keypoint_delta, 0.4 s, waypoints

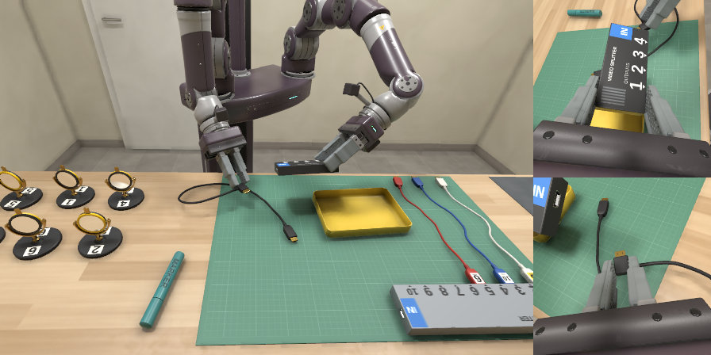R -52 394 533, 43 66 -61, -81 -2 -59, 19. L 142 333 530, -72 60 -34, -9 40 91, 60. Camera 1305, 2 58 81, 100 -3 0

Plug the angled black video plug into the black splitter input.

R493479476510500517548498531 L504503494498493503492505519
